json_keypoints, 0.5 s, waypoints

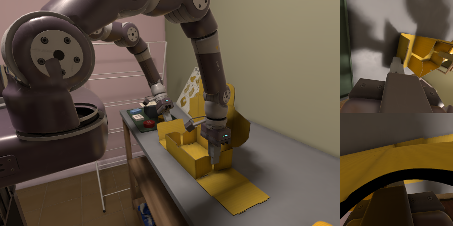R 473 -111 903, 0 0 -100, -9 -100 0, 3. L 499 221 908, 1 -56 -83, -7 -83 56, 0. Base. Camera 59 -542 1272, 47 82 -33, 86 -51 -3
{"right": {"points": [472.5, -110.7, 1023.4, 474.1, -99.3, 903.4, 472.0, -122.0, 903.4]}, "left": {"points": [497.5, 288.0, 1007.3, 498.5, 212.8, 913.3, 500.0, 229.3, 902.2]}, "base": [0.0, 0.0, 0.000]}

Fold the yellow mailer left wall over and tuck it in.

{"right": {"points": [472.5, -109.4, 1017.2, 472.5, -99.3, 897.2, 470.8, -119.2, 897.2]}, "left": {"points": [496.6, 276.1, 972.1, 497.1, 199.8, 878.9, 498.6, 216.3, 867.6]}, "base": [0.4, 0.2, 0.000]}
